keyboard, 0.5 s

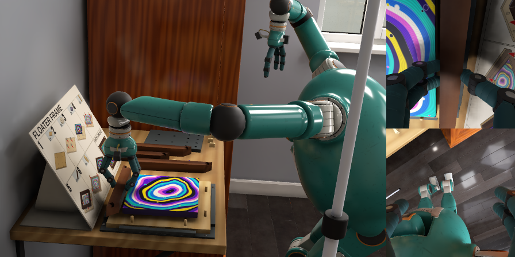R 316 453 1791, 0 100 0, 49 0 87, 113, tips 0 -65 145, 12 64 147, -12 65 146. L -170 671 1264, 1 100 0, -100 1 3, 21, tips 0 20 145, 12 -19 147, -12 -19 146. Base. Camera 736, 2 36 93, 100 -5 0

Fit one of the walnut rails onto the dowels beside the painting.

R> x1 L> a1 s2 x15
